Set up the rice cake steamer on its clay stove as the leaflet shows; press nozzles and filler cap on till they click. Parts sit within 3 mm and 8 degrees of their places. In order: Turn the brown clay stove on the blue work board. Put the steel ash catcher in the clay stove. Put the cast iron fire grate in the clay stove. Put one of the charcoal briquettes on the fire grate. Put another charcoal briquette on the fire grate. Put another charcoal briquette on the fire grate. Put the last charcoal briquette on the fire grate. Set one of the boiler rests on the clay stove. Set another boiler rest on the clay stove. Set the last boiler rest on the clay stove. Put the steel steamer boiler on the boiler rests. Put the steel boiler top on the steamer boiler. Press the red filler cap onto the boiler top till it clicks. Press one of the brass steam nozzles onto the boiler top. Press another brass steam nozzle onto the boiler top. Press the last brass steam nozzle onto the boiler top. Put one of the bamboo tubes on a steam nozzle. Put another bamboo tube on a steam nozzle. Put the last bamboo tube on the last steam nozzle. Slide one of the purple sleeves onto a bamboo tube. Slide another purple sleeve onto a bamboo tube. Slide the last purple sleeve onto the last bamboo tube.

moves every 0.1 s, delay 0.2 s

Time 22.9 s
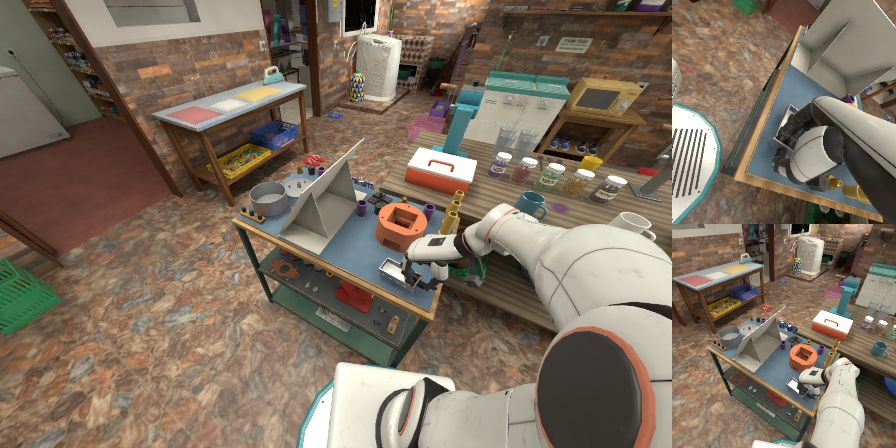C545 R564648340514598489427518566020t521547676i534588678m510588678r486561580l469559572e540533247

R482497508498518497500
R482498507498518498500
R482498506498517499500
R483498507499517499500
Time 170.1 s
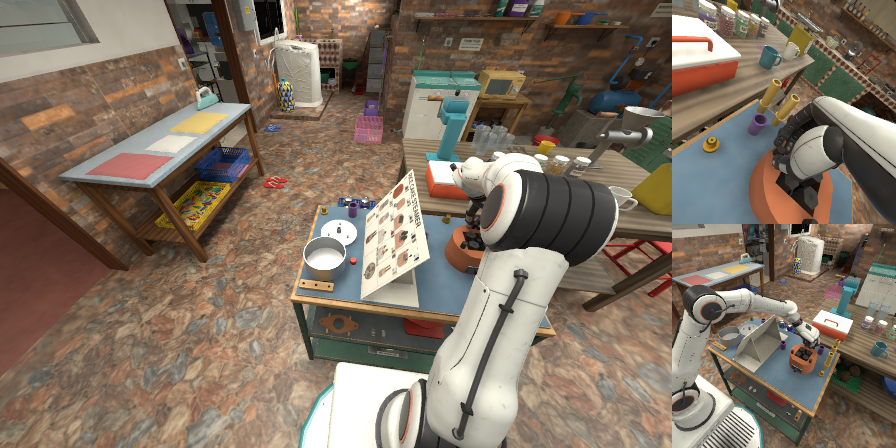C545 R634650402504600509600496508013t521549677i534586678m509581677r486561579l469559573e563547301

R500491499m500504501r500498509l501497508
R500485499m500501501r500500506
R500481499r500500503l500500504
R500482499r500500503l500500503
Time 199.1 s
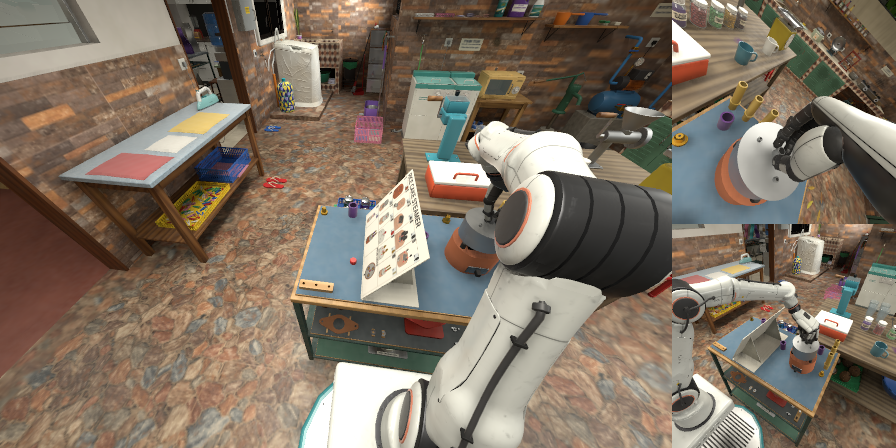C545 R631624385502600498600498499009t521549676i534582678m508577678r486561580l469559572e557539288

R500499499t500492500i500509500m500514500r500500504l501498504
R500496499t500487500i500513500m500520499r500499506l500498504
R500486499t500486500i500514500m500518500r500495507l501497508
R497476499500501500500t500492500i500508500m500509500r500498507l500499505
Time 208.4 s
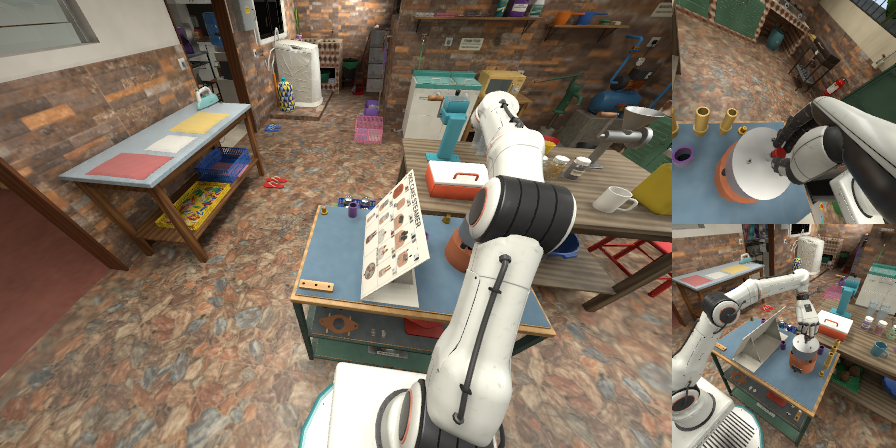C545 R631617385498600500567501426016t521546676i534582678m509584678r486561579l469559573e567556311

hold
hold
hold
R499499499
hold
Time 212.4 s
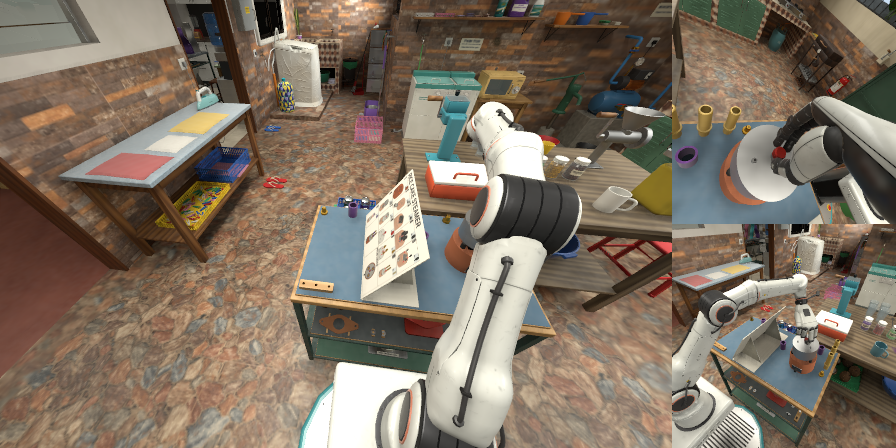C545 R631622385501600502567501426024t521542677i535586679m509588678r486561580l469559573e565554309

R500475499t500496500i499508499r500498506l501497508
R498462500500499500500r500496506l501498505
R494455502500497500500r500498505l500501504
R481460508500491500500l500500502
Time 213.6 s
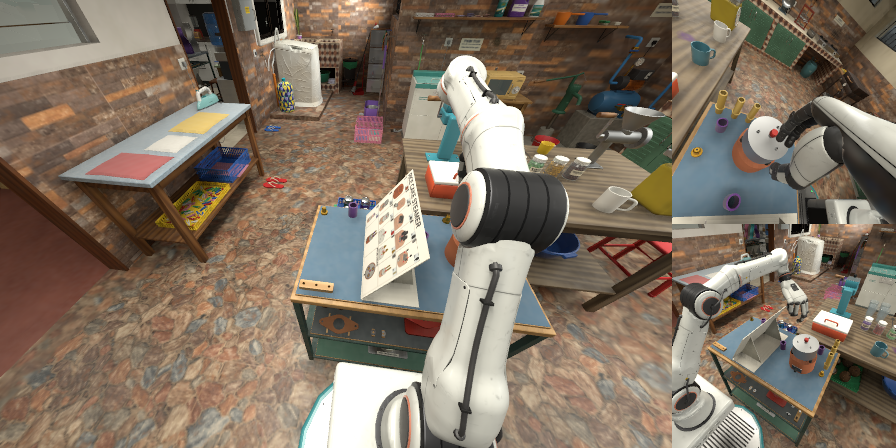C545 R602598399500600502593501464042t521535677i534597678m509598678r486557593l470555584e552547304

R459503518501482501500
R460504517500481501500
R461503517501482501500
R460503517501482501500
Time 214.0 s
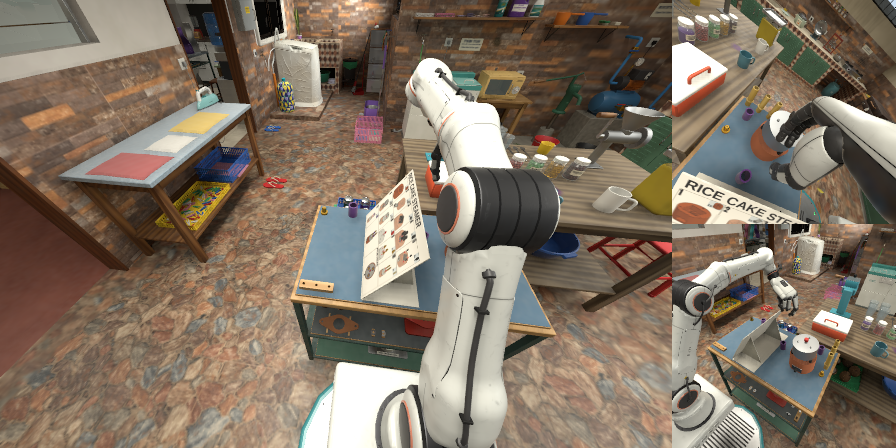C545 R586600406499600501599501488042t521535677i534597678m509598678r486557594l470555584e546545301

R460503517501482501500
R460504518501482501500
R460504518501482501500
R460504518501481501500
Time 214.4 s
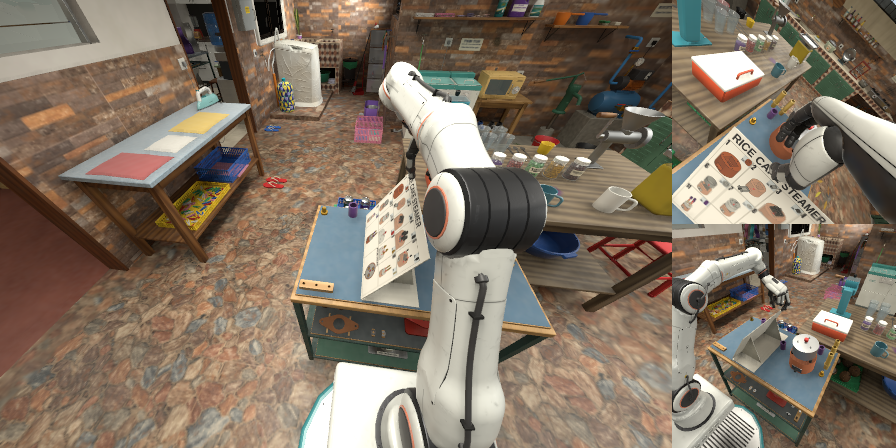C545 R568601414499600500599501515042t521535677i534597678m509598678r486557594l470555584e541545301

R460503518501481501500
R460504518501482501500
R460505517501482501500
R461506517501482501500
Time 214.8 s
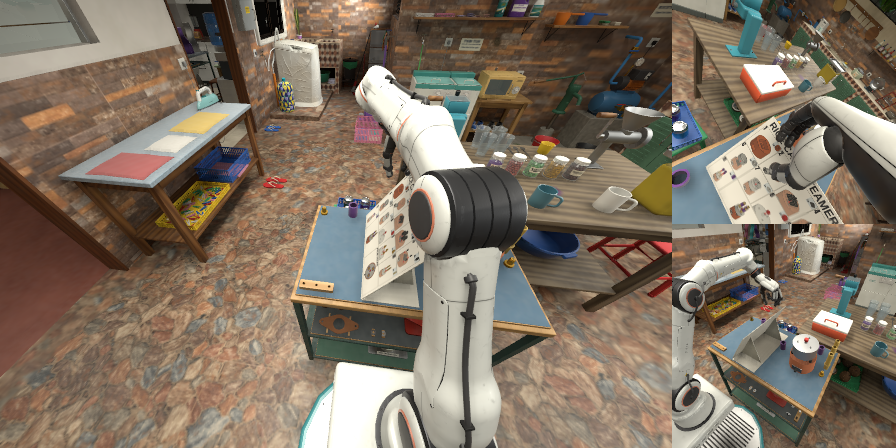C545 R551603422499600499591501542042t521535677i534597678m509598678r486557594l470555584e537546302

R461506518501482501500
R460508518501481501500
R460510518501481501500
R461512518501482501500
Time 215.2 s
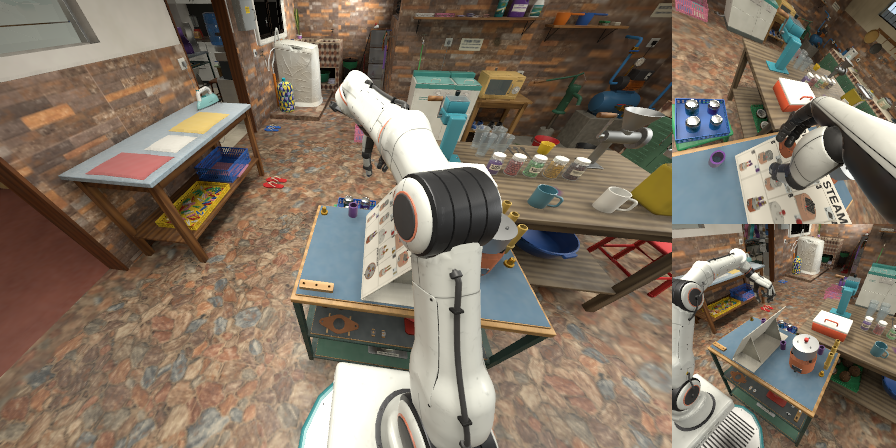C545 R533606430500600499576501565042t521535677i534597678m509598678r486557594l470555584e533548305

R461514518501482501500
R461517517501482502500
R461520517502482502500
R462524518502482501500
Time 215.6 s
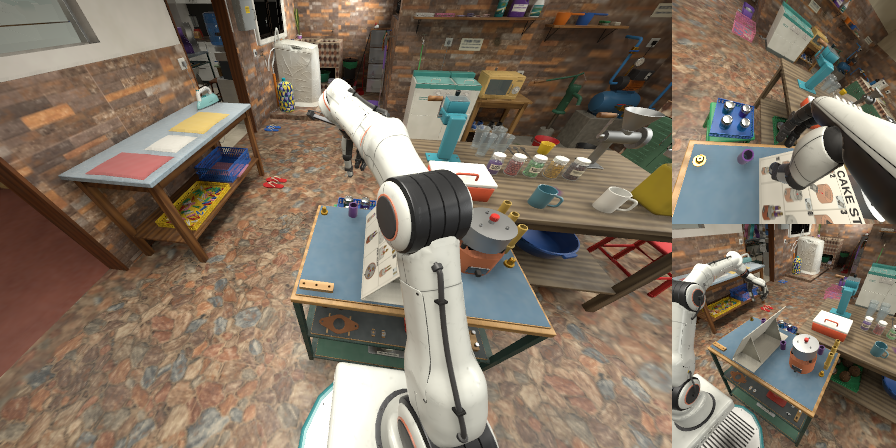C545 R515612438501600498554502584042t521535677i534597678m509598678r486557594l470555584e529553310

R462530517501483501500
R466536516501484502500
R471540513501486502500
R477544510502489502500
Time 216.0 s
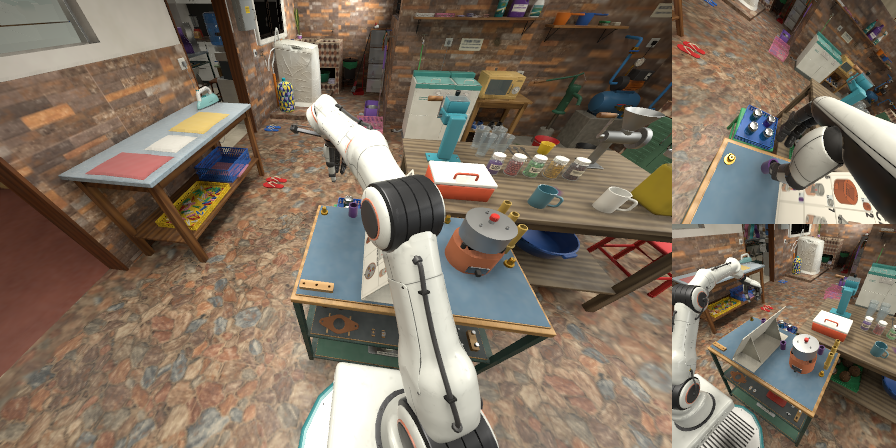C545 R498624446501600498530502595042t521535677i534597678m509598678r486557594l470555584e524560316

R482548508502492502500
R491549505501496501500
R497547502501498501500
R499539500
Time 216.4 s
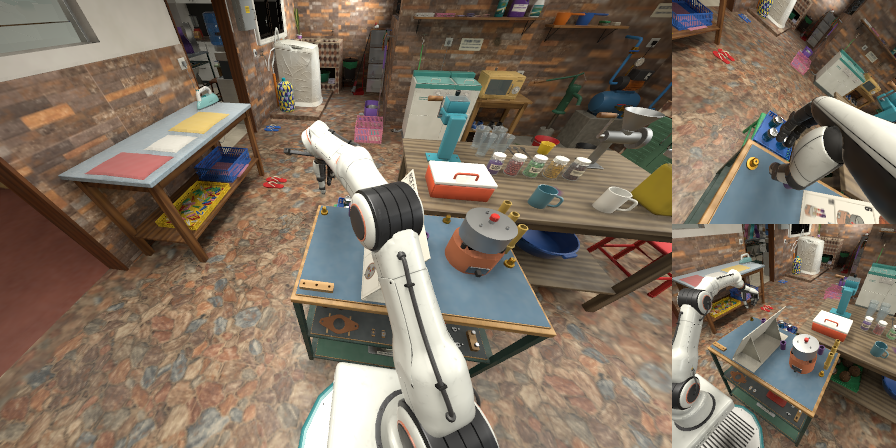C545 R488644450501600498515502599042t521535677i534597678m509598678r486557594l470555584e521566321

R501527499
R502513499
hold
hold
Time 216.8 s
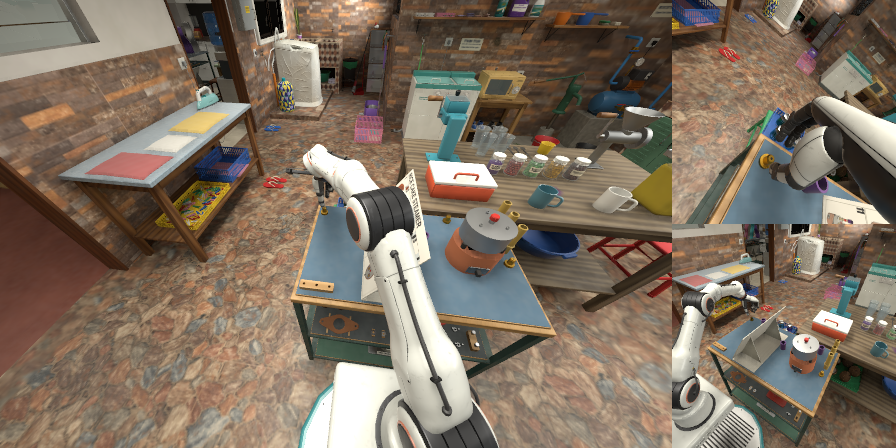C545 R488659451501600499514501599042t521535677i534597678m509598678r486557594l470555584e521569323

R501499499
hold
hold
R502499499
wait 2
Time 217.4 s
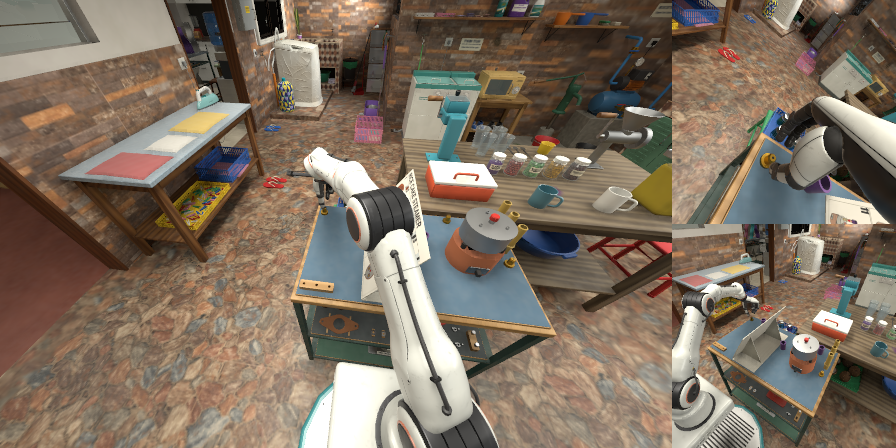C545 R488660451500600499514501599042t521535677i534597678m509598678r486557594l470555584e521569323

hold
R502510498t500506500i500496500m500494500
R502522497501500501500
R502528497t500505500i500496500m500494500
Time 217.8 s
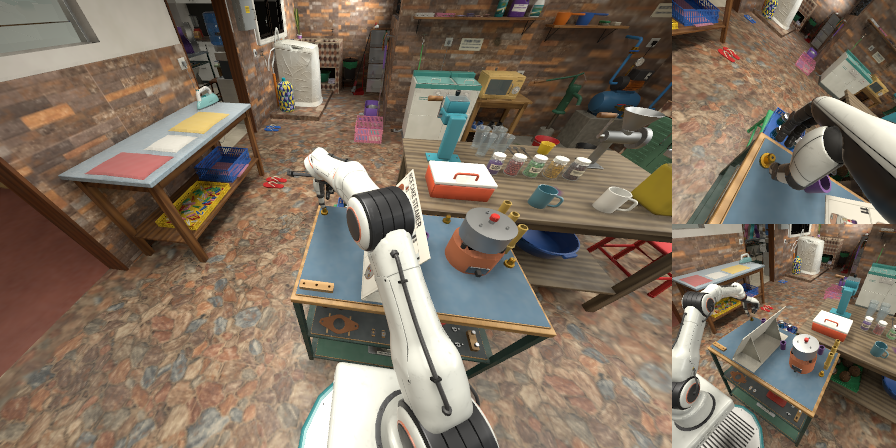C545 R488661451500600499514501599039t521536677i534596678m509596678r486557594l470555584e521569323

R502522499t500505500i500496500m500494500
R501512499t500504500i500496500m500494500
R501503499t500504500i500496500m500494500
Rt500505500i500496500m500494500
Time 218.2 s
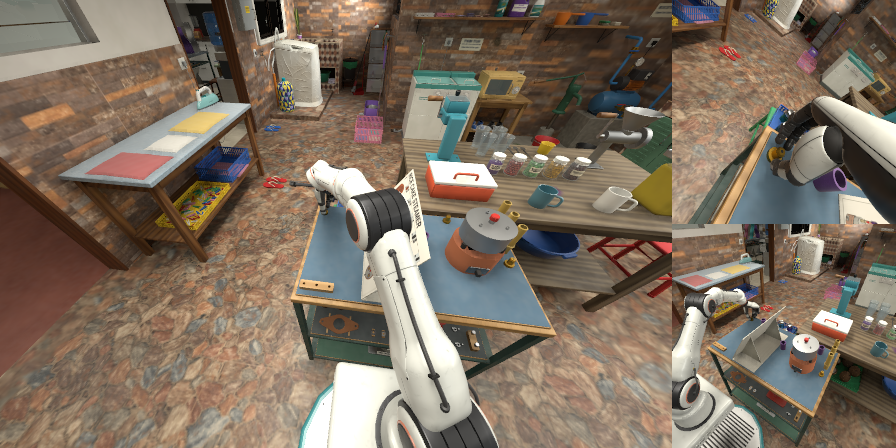C545 R489671450499600500514500599023t521544677i534590678m509587678r486557594l470555584e521571325

Rt500505500i500496500m500494500
Rt500505500i500496500m500494500
Rt500499499i500496500m500494499
Rt500499499i500495500m500499499
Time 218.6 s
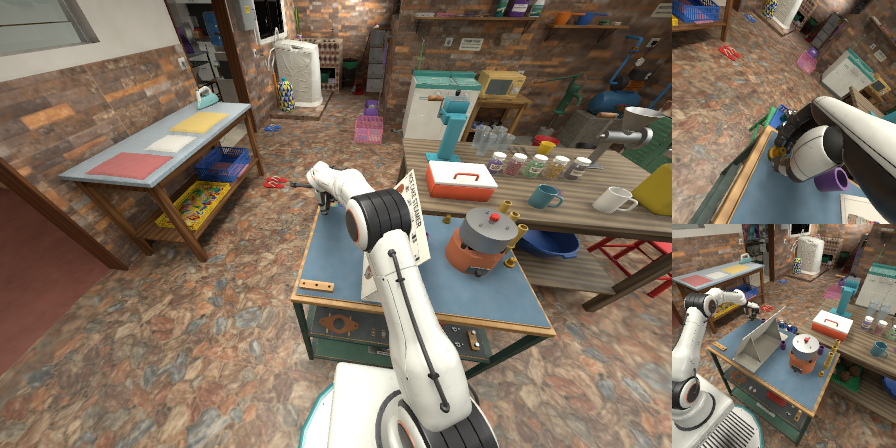C545 R489671450499600500514500599014t522547677i534585678m509581679r486557594l470555584e521571325

Ri500495500
Ri500495500
Rt500508499i499498499m499495499r500500499l501500499
Rt501514497i498496498m499493498r500500496l501501496
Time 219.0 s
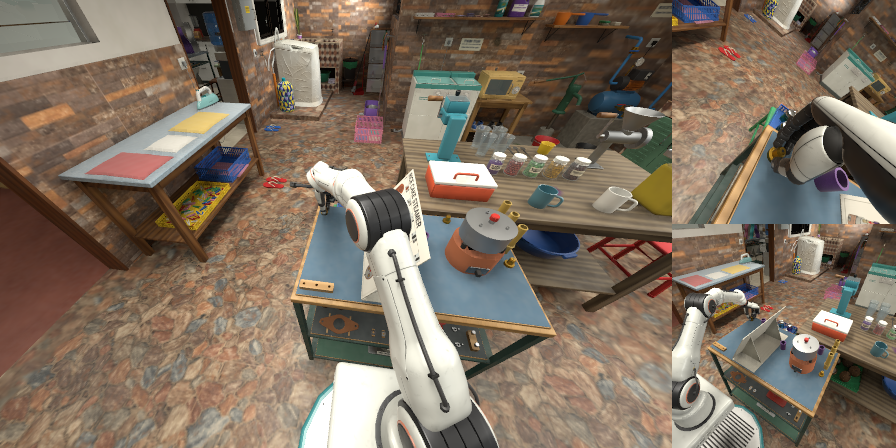C545 R489671450499600500514500599014t521545677i534581679m509580678r486557594l470555584e521571325

Rt501511497i499497498m500495498
Rt501511497i499494498m500495498r500500496l501501496
Rt501513496i499493497m500494497r500500496l501501497
R501497499t501514496i498492497r500500496l500501497
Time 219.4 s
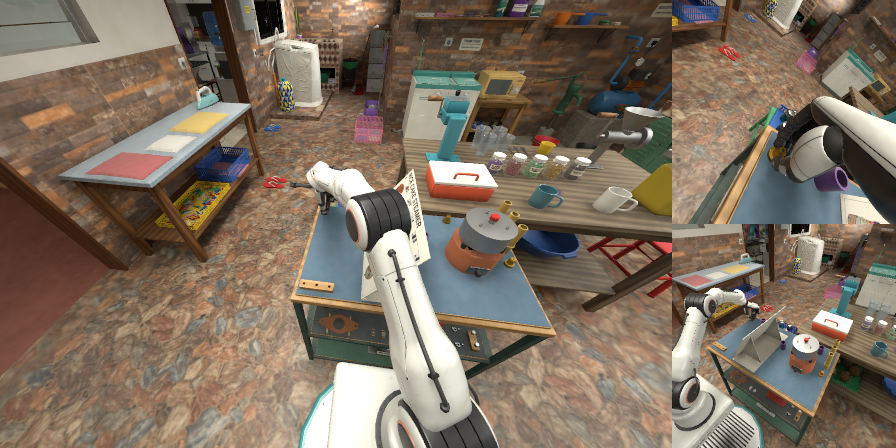C545 R489671450499600500514500599010t521548676i534582678m509578678r486557589l470557579e521571325

R501487499t502516495i498491497m499492497r500501496l500501497
R501474499r500501496l500501497
R501459499t502518495i498490497r499501496l500501497
R501450499t502519494i498489496m500492496r499501497l500501497
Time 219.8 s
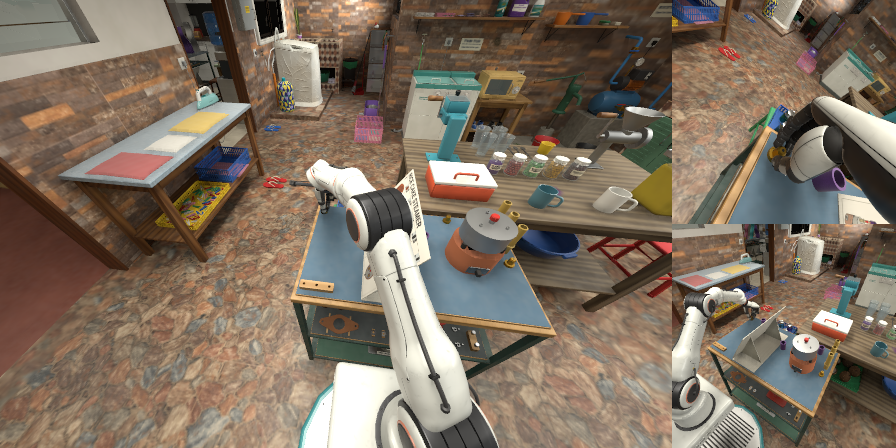C545 R489666450499600500514500599009t522549676i534582678m508576678r487558584l470558576e521569323

R501445499t502521493i498488495m500491495r499501497
R502444498r500502498l500501498
R505443496i497488496
R508445494r500502499
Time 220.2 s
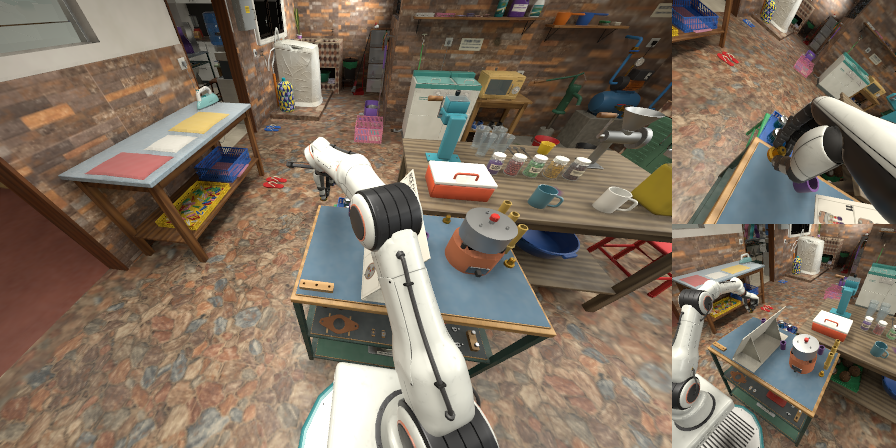C545 R489644450499600500514500599009t522549676i534581678m509576677r486559580l469559573e523563319

R512446490499499500500
R517448485499498500500
R523453480500498500500
R527459476500498500500
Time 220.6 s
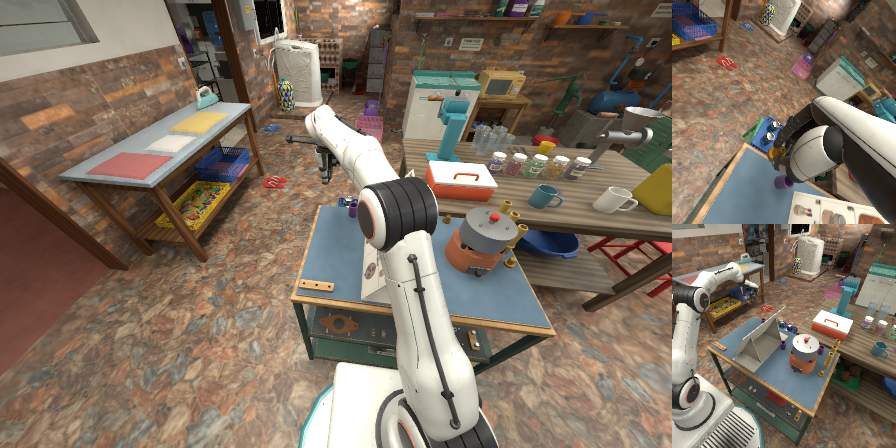C545 R494621446499600500513500599009t522549676i534582678m509576677r486560579l469560572e526556313

R533466472499497500500
R537473469499497499500
R541482465499497499500
R541489463499496500500
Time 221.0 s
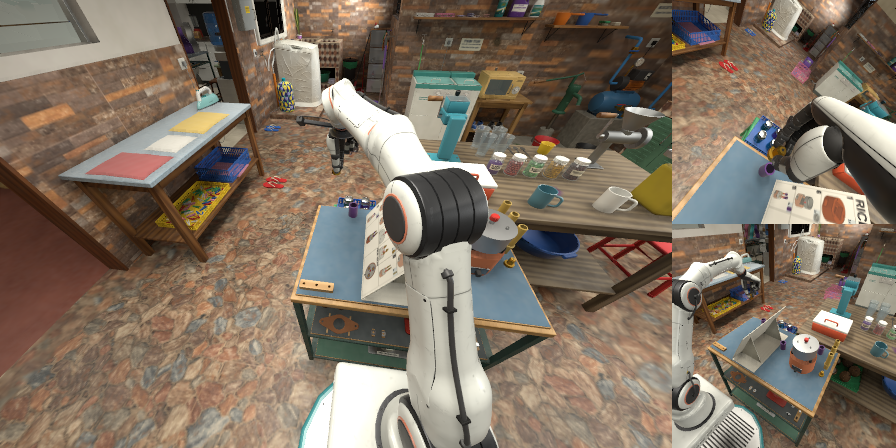C545 R507606435500600501509499600009t522549676i534582678m509576677r486560579l469560572e534545300

R543494464499496500500
R544495464499497500500
R544497466499497500500
R546497467499496500500
